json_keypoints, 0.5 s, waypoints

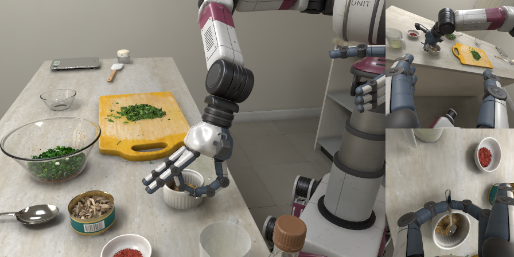R 711 -221 57, 46 -3 -89, 66 -66 36, 1, tips 0 -12 128, 23 91 139, 0 7 132, -23 91 139. L 438 -31 273, 46 -80 -39, -75 -58 32, 126, tips 0 76 145, 23 -74 147, 0 -74 147, -23 -74 147. Camera 1158 76 473, -74 -50 -45, -57 82 2
{"right": {"points": [655.8, -217.4, 164.1, 703.9, -214.2, 53.7, 717.6, -228.0, 61.3], "thumb": [0.0, -11.5, 128.2], "index": [23.0, 91.2, 138.5], "middle": [0.0, 7.1, 131.5], "ring": [-23.0, 91.2, 138.5]}, "left": {"points": [383.0, 65.4, 320.0, 383.1, -73.1, 296.5, 492.4, 11.9, 249.8], "thumb": [0.0, 75.8, 144.9], "index": [23.0, -74.1, 146.5], "middle": [0.0, -74.1, 146.5], "ring": [-23.0, -74.1, 146.5]}}

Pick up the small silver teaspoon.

{"right": {"points": [655.1, -218.8, 160.9, 703.5, -215.9, 50.6, 716.6, -229.2, 57.9], "thumb": [0.0, -9.3, 127.5], "index": [23.0, 90.7, 139.3], "middle": [0.0, 0.1, 126.6], "ring": [-23.0, 90.7, 139.3]}, "left": {"points": [382.9, 65.5, 320.0, 383.0, -73.0, 296.6, 492.3, 12.0, 249.9]}}
